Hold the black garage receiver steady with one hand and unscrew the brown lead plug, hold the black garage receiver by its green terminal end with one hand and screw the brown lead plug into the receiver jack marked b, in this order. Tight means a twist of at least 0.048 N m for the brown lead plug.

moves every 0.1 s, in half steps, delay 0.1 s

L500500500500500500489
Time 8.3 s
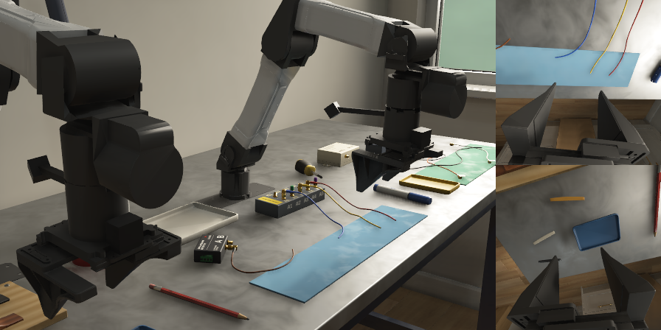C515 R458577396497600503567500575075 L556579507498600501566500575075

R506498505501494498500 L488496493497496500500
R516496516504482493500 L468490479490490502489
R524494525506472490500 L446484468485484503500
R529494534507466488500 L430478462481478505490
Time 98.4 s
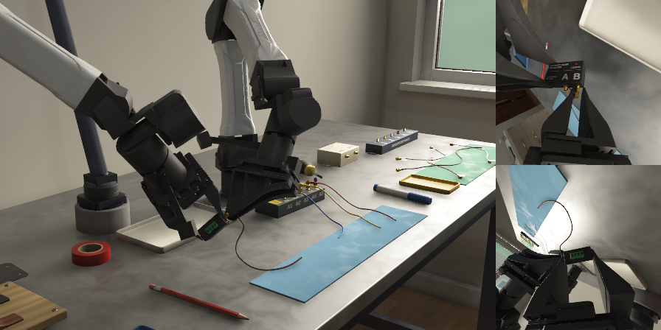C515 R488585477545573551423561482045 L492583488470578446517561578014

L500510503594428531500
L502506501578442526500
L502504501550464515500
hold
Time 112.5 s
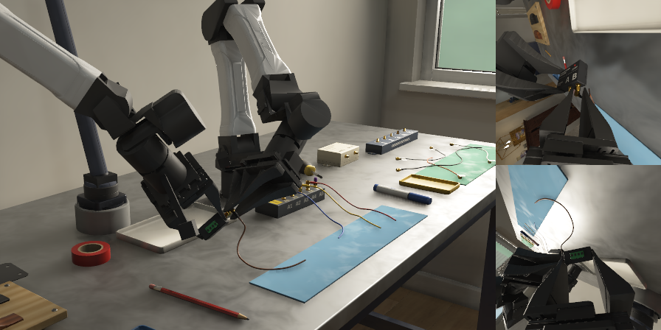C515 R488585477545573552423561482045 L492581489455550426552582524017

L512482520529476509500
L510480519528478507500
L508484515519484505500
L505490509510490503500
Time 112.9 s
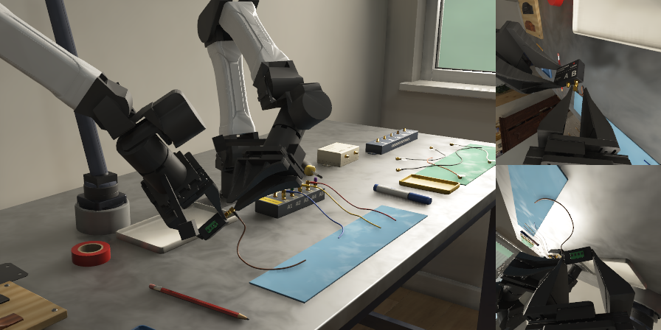C515 R488585477545573552423561482045 L494579493461560430544579544020

L503494503504494501503
hold
L504496498
hold
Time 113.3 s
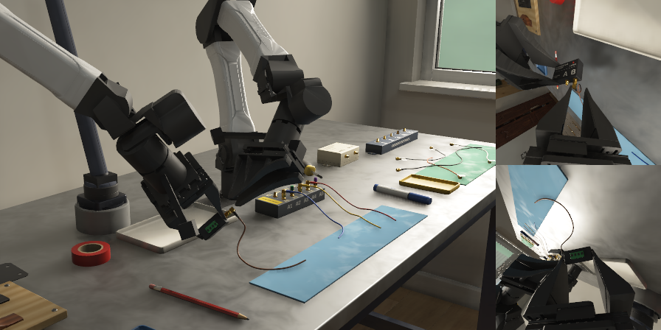C515 R488585477545573552423561482045 L494578495463563432540577550023

hold
R503498500505502504500 L509480508497502500504
R502504501510504513500 L517464520496504499511
R501508506513508522500 L527448530
R501512506517510527500 L530442536497500500507
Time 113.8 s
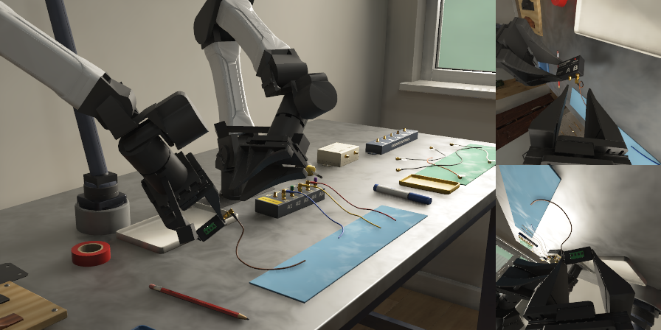C515 R488587477541574554419556485045 L496574497463562431541577548034

R498516509520510535500 L533440538499500502500
R497522510525512545500 L535442540500500503504
R497530513529514550500 L533444535
R495534512530516551500 L527454527
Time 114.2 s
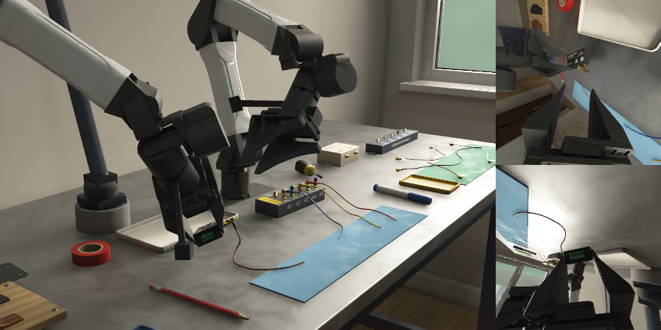C515 R487591479526575561406534498045 L503564505462562432541578548045

R494536510529514550500 L516470516
R495532509525512545500
R499528507519510534500
R501522506514508524500
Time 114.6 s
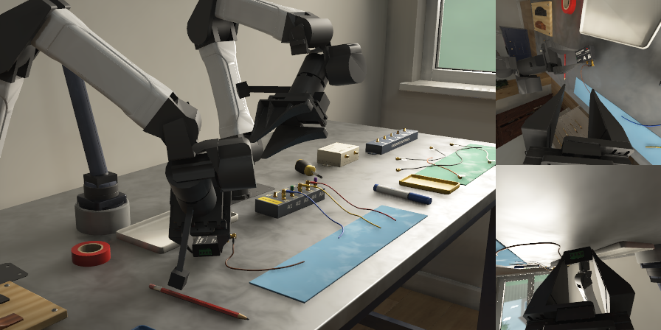C515 R485598480509569572401503510045 L505559508462562432541578548045

R502512501508504512500 L501496498
R502502501
hold
hold
R501502498502502501516
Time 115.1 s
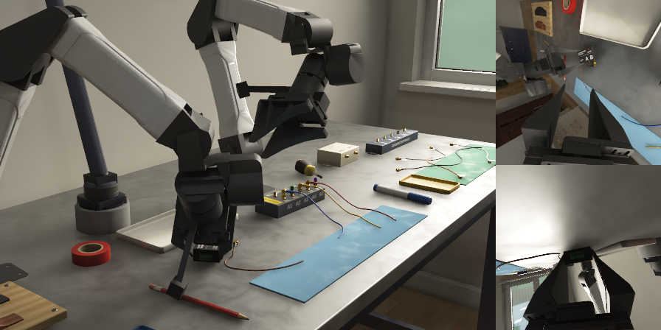C515 R485600481506567574401496512045 L505559508462562432541578548045

hold
R502502501502500501500
R500502500
R502492494
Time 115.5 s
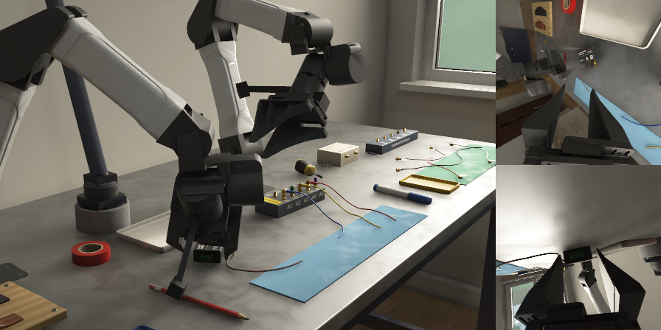C515 R485600481506567574401495512061 L505559508462562432541578548045

R502474491501498498500
R503450481501498496504
R500428472
R500414469
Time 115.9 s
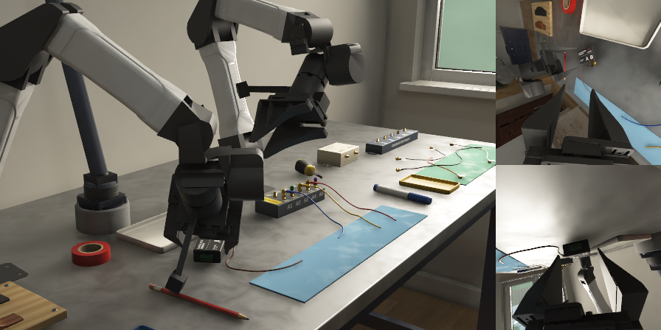C515 R485595478505567574401495511065 L505559508462562432541578548045

R499412470
R498422477
R497438485
R499460494
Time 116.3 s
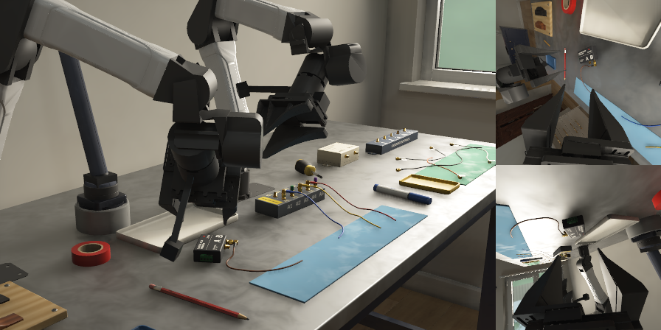C515 R484581473506567574401496511065 L505559508462562432541578548045

R501478498
hold
R503490500
hold
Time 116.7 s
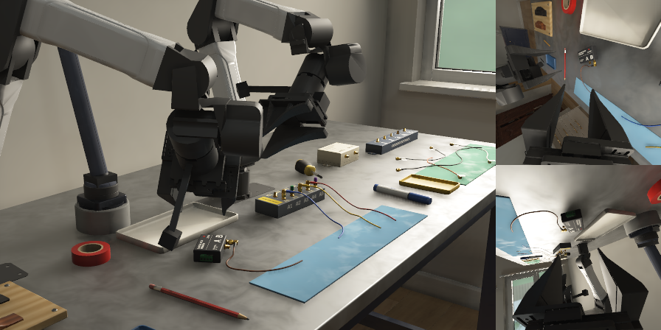C515 R484578473505567574401496511065 L505559508462562432541578548045

hold
hold
hold
hold
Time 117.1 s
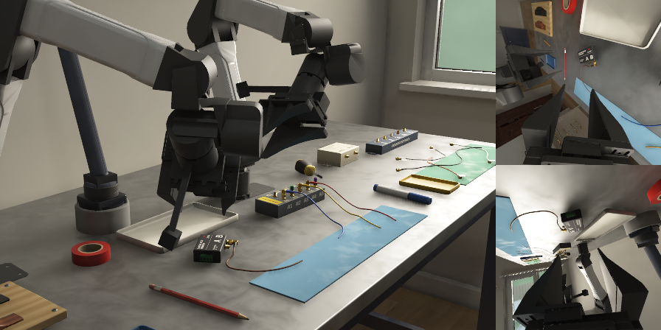C515 R484578473505567574401496511065 L505559508462562432541578548045

hold
hold
hold
hold
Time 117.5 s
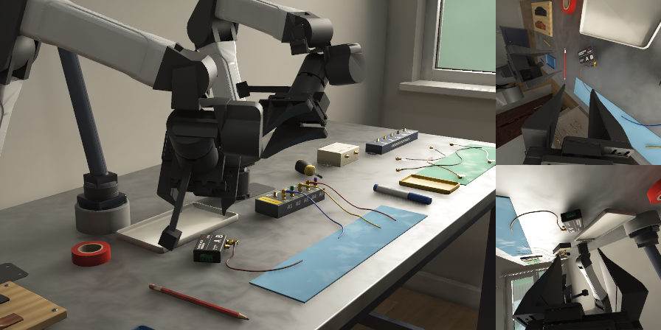C515 R484578473505567574401496511065 L505559508462562432541578548045

done
